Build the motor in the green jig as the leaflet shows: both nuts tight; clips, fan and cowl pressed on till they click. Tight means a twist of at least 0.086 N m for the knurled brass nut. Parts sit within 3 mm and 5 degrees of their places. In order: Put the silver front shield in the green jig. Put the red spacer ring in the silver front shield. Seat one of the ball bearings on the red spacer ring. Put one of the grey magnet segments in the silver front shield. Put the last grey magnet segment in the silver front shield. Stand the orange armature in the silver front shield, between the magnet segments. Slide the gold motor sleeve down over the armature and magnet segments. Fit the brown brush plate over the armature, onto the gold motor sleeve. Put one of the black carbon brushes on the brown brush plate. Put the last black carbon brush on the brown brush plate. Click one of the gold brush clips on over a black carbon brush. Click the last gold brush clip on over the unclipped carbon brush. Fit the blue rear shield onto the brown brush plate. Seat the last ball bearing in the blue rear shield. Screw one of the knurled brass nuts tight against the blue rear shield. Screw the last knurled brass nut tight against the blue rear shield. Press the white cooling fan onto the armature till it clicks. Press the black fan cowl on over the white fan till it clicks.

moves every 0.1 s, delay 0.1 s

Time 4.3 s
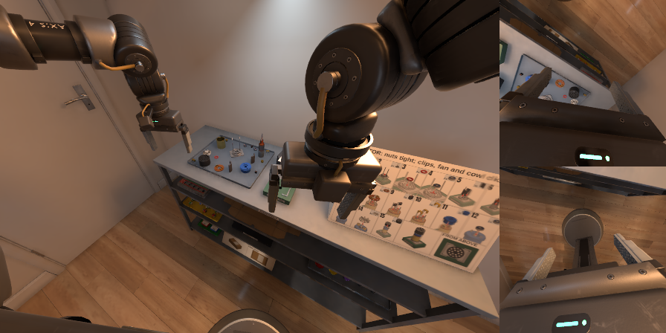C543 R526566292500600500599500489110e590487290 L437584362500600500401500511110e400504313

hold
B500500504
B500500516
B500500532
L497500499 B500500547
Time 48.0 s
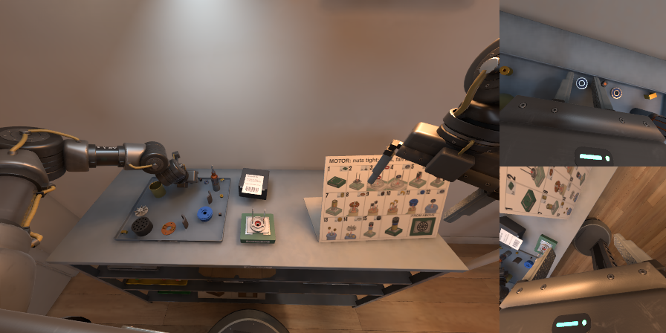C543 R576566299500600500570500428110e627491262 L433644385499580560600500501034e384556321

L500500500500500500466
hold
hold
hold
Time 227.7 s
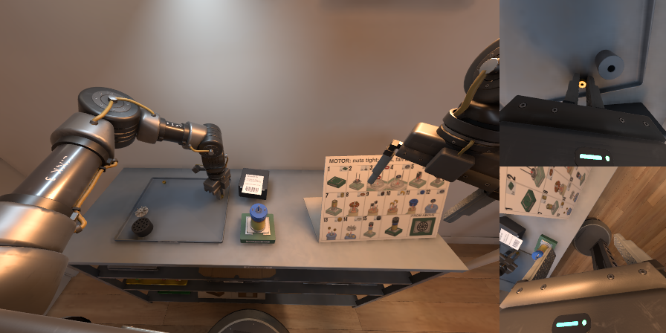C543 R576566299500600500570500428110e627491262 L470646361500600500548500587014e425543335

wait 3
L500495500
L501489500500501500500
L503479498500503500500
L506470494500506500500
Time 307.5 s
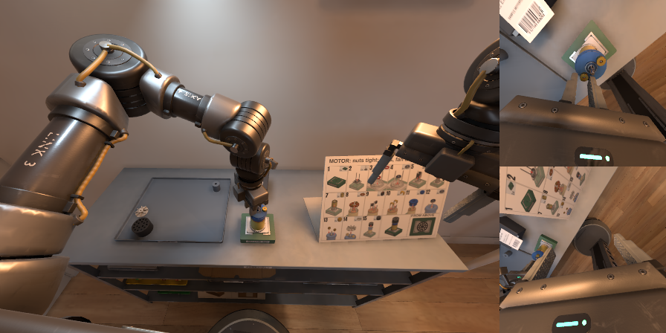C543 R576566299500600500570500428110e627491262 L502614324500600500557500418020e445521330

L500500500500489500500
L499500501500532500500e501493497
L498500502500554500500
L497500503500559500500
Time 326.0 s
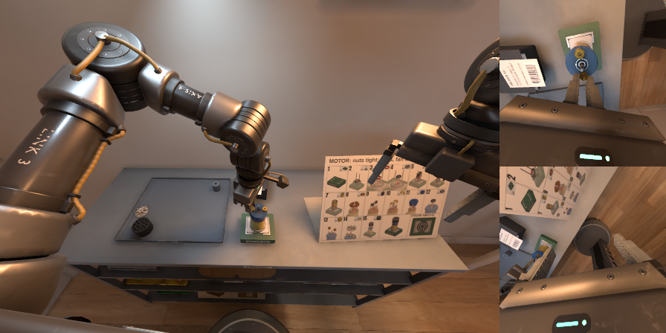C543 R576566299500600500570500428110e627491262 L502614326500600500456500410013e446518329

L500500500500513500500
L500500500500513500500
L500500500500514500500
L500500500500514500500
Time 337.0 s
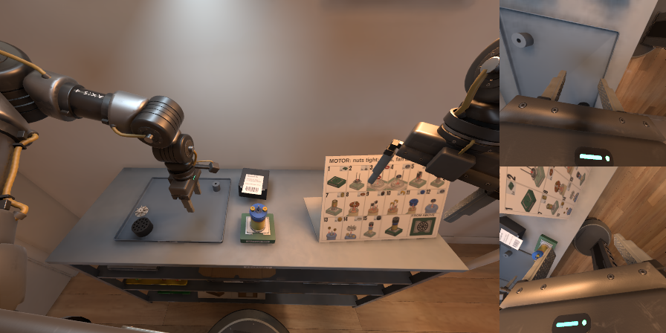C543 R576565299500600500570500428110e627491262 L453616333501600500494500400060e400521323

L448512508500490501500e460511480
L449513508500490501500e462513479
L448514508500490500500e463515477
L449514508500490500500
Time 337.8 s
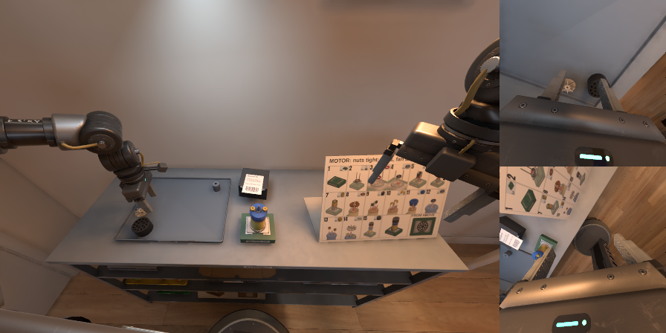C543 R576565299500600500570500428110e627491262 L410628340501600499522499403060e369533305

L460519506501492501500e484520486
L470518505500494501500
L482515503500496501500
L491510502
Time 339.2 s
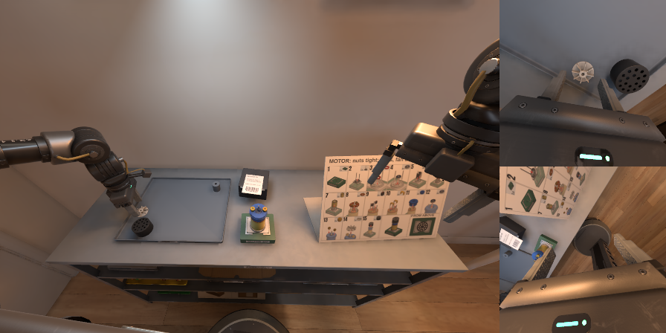C543 R576566299500600500570500428110e627491262 L393640343500600500533500406060e362544299

L500514500
L499512500
L500508500
hold
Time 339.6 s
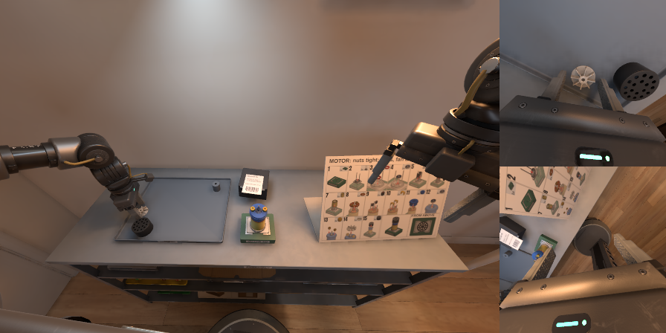C543 R576566299500600500570500428110e627491262 L393645343500600500532500405060e362548300

L500501500
hold
L500500500500500500460
L500500500500500500460
L500500500500500500460
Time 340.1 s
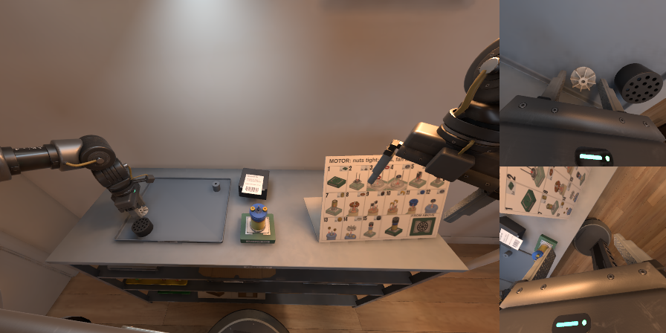C543 R576566299500600500570500428110e627491262 L393646343500600500532500405060e362548300

hold
L500500500500500500460
L500500500500500500490
L500500500500500500490
L500500500500500500490
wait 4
L500495500
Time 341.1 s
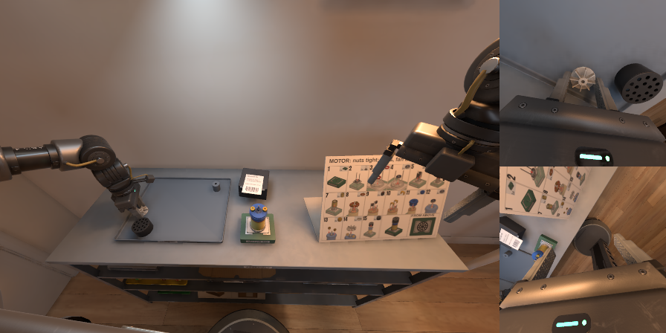C543 R576566299500600500570500428110e627491262 L393646343500600500532500405045e362548300

L501489500
L505482499
L510478497
L523475496
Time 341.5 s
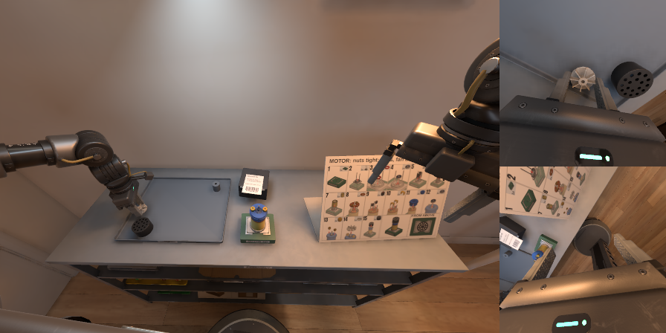C543 R576566299500600500570500428110e627491262 L395641343500600500532500405045e362546299

L535475495
L544477494
L548478493e520484520
L550480492e524483522
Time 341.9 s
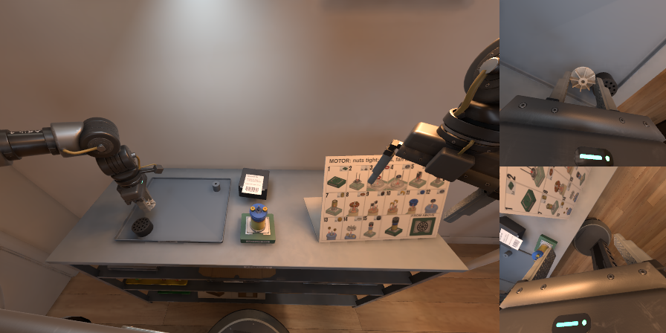C543 R576566299500600500570500428110e627491262 L410631341500600500532500405045e365542303

L550481491e529479523
L550481492e532473522
L550482492e535475522
L551482492e536479521
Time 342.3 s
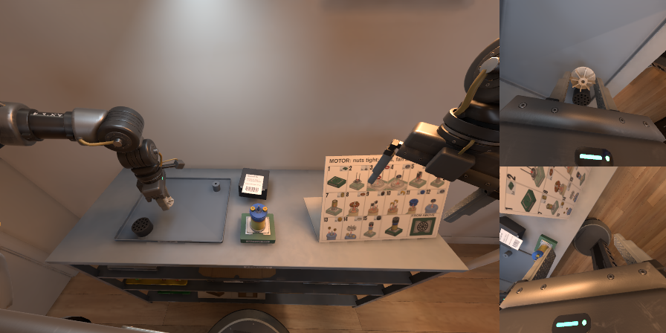C543 R576565299500600500570500428110e627491262 L430623337499600500532500405045e378532312

L552483492
L551484492
L552484492
L552484492500501499500
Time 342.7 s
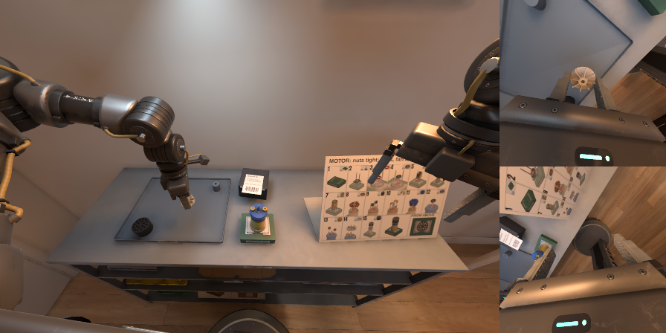C543 R576566299500600500570500428110e627491262 L449616334499600500532500405045e394525321

L552484492e546484511
L551485492
L552485492
L552486491
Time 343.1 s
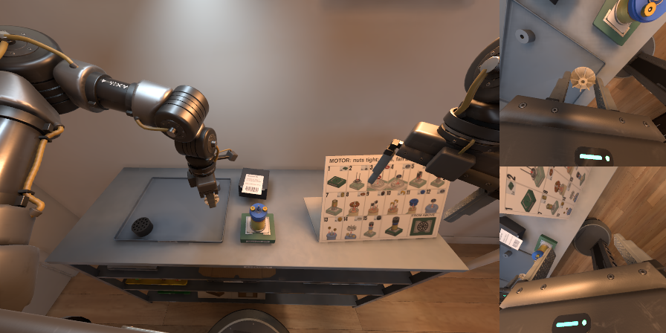C543 R576565299500600500570500428110e627491262 L473609330500600500531500405045e414518326

L553486491
L552488492
L550490492
L543493493e542493496
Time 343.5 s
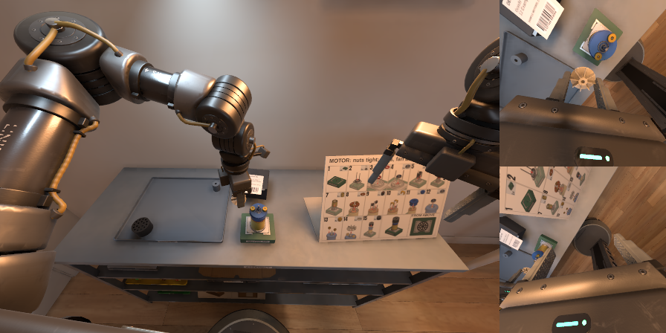C543 R576565299500600500570500428110e627491262 L493604327500600500531500405045e434515328

L535497494
L522504497
L510511499
L502511500
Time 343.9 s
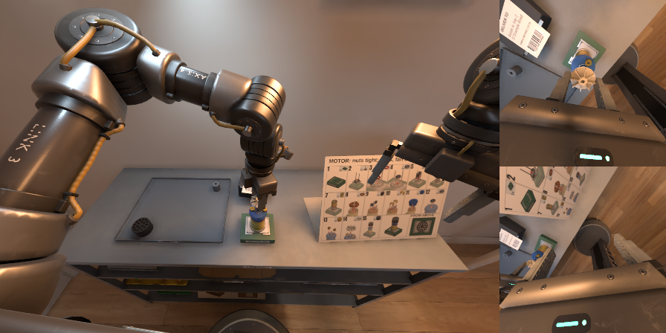C543 R576566299500600500570500428110e627491262 L508604325500600500531500405045e449514327

L500508500
hold
hold
hold
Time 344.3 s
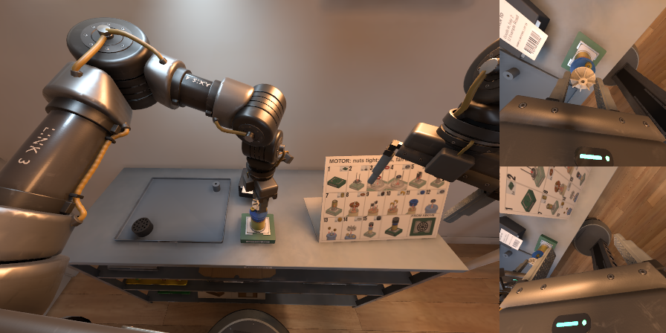C543 R576566299500600500570500428110e627491262 L508607325500600500531500405045e450517328

hold
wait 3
L499501500
L499503500
L499505500
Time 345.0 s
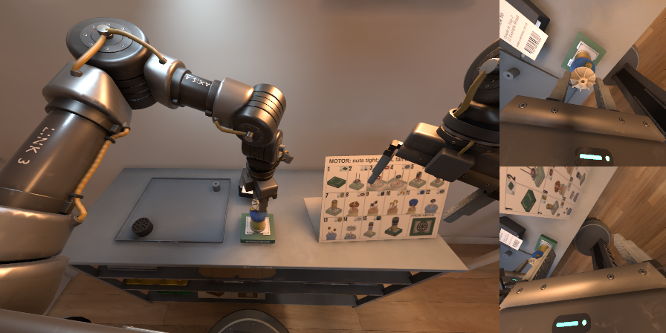C543 R576566299500600500570500428110e627491262 L508607325500600500531500405045e450517328

L500505500
L500504500
L500503500
L500504499
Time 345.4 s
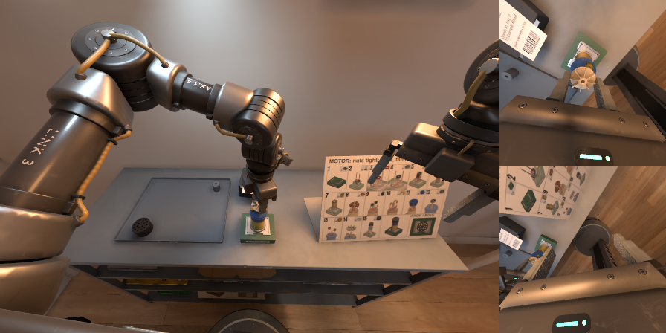C543 R576566299500600500570500428110e627491262 L508609325500600500531500405045e450518328

L500505499
L500505500
L500504500
L500503500
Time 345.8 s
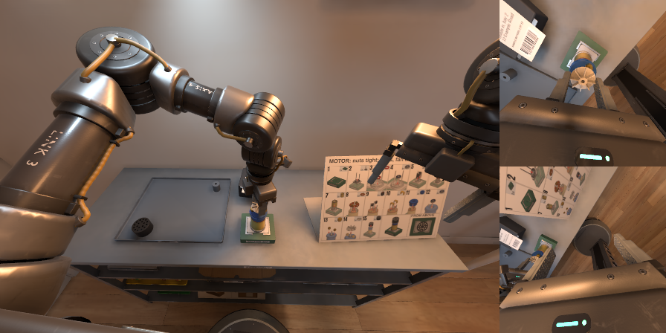C543 R576566299500600500570500428110e627491262 L508611325500600500531500405045e450519329

hold
hold
hold
L500502500
L500504500
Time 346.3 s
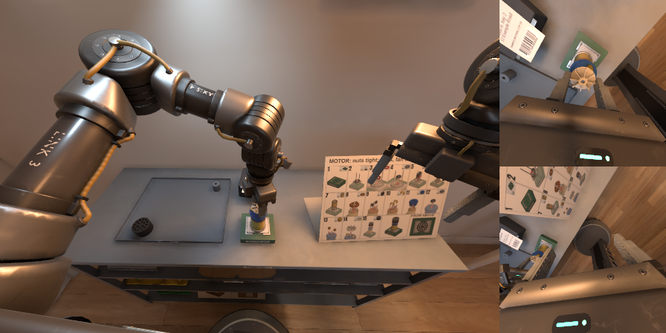C543 R576566299500600500570500428110e627491262 L508611325500600500531500405045e451520329

L500505500
L500507500
L500508501
L499510501
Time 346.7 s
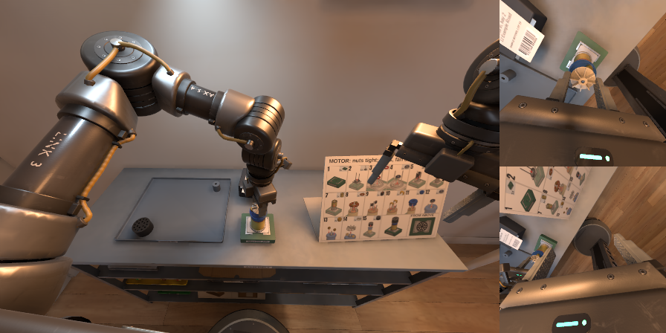C542 R576566299500600500570500428110e627491262 L508612325500600500531500405045e451520330

hold
hold
hold
L500505501
L500501501
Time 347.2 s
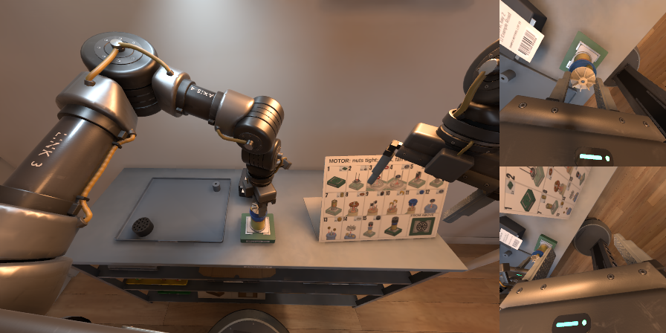C542 R576566299500600500570500428110e627491262 L508612325501600500531500405045e451521330

L500500501
L500500501501501500511
hold
L500500500501500500500
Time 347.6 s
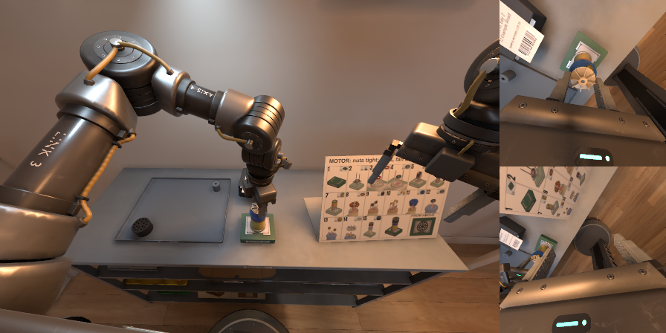C543 R576566299500600500570500428110e627491262 L508612325500600499530499405045e451520329

hold
hold
hold
L499495500
L499489500
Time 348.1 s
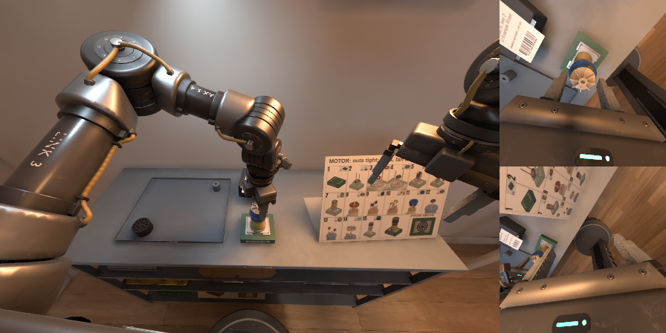C543 R576566299500600500570500428110e627491262 L508612325500600500530500405056e451520329

L495485500500499500500
L488486500500498500500
L475492500500496500500
L462498500500494500517
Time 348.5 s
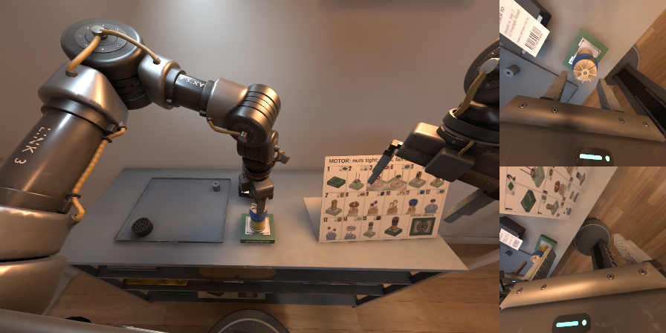C543 R576566299500600500570500428110e627491262 L505606325500600500532500405056e447517328

L452504500499492500500
L447507499499492500500e451503499
L445509499500491500500e449504496
L445509499500491501500e448506494
